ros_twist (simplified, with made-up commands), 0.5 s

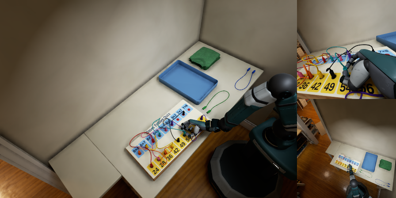R 476 -271 72, 84 5 -54, 9 -99 5, 2, tips 18 35 106, 20 58 108, 6 45 63. Base. Camera 826 134 1098, -22 -57 -79, -89 46 -8

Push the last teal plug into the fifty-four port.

twist: {linear: {x: -0.002, y: 0.003, z: -0.032}, angular: {x: 0.00, y: 0.00, z: 0.00}}
gripper: {position: 0.000}
thumb: {thumb_x: 0.000, thumb_y: 0.000, thumb_z: 0.000}
index: {index_x: 0.000, index_y: 0.000, index_z: 0.000}
middle: {middle_x: 0.000, middle_y: 0.000, middle_z: 0.000}
cmd_vel: {linear: {x: 0.000, y: 0.000}, angular: {z: 0.000}}
